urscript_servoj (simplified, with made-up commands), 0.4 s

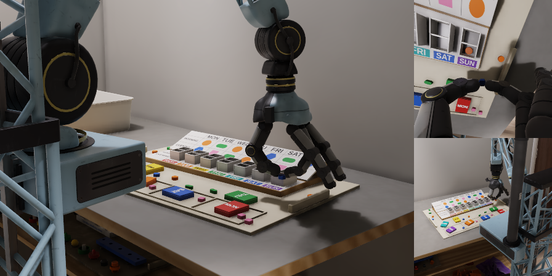R joints 0 25 -24 130 16 26 47, 511 -186 864, 1 -6 -100, 12 -99 6, 9, tips 0 -19 158, 30 112 167, 0 14 160, -30 112 167. Torso joints 451. Camera -504 -773 1199, 77 60 -22, 61 -79 0
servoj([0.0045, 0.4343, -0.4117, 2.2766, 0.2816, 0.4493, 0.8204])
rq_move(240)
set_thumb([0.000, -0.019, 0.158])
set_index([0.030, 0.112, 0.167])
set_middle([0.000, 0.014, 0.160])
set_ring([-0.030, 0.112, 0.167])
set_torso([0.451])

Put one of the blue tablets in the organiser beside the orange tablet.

servoj([-0.1084, 0.5257, -0.4479, 2.1166, 0.3436, 0.5595, 1.0620])
rq_move(255)
set_thumb([0.000, -0.017, 0.157])
set_index([0.030, 0.111, 0.167])
set_middle([0.000, 0.011, 0.158])
set_ring([-0.030, 0.111, 0.167])
